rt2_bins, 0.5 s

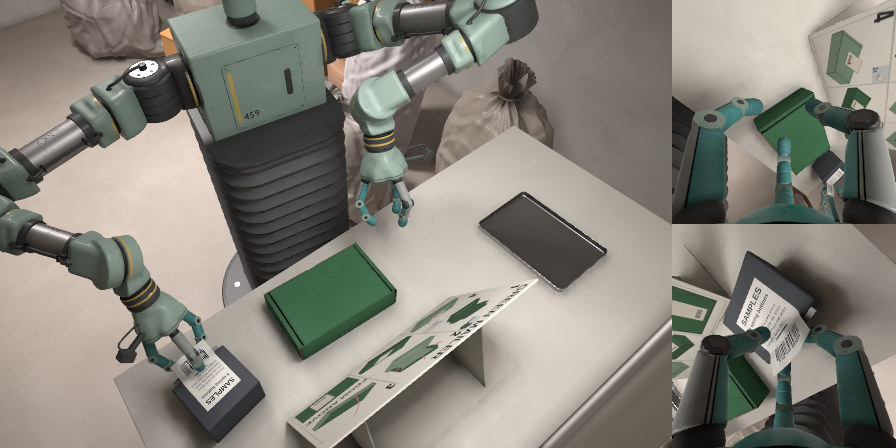R 493 -339 99, 44 16 -88, -83 -32 -47, 37, tips 0 -26 147, 23 13 147, -23 13 147. L 411 126 153, 42 -6 -91, 89 21 40, 56, tips 0 36 146, 31 -18 146, -32 -18 147. Base. Camera 960 -227 937, -58 24 -78, 44 89 -5

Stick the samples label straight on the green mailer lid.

0 128 128 128 128 128 128 222 128 134 128 122 125 128 133 125 128 128 128 128 128 128 128 155 128 128 128 128 128 128 128 128 128 128 128 128
